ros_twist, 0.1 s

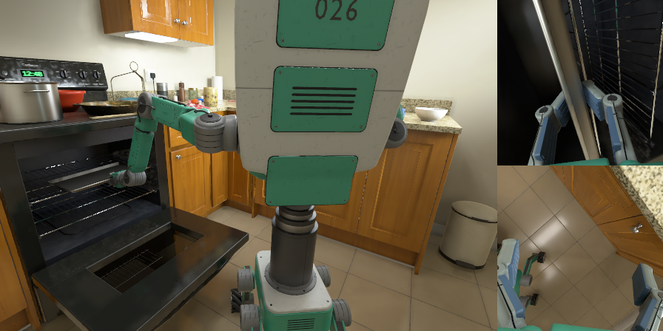R 493 -440 1035, 34 0 -94, 0 -100 0, 116. L 452 813 624, 60 75 -28, -16 -23 -96, 5. Base. Camera -768 251 1105, 94 -10 -32, -9 -100 2

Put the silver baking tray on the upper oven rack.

right_twist: {linear: {x: 0.000, y: 0.000, z: 0.000}, angular: {x: 0.00, y: 0.00, z: 0.00}}
right_gripper: {position: 0.116}
left_twist: {linear: {x: 0.062, y: 0.084, z: -0.038}, angular: {x: -0.09, y: 0.03, z: 0.00}}
left_gripper: {position: 0.000}
cmd_vel: {linear: {x: 0.000, y: 0.000}, angular: {z: 0.00}}
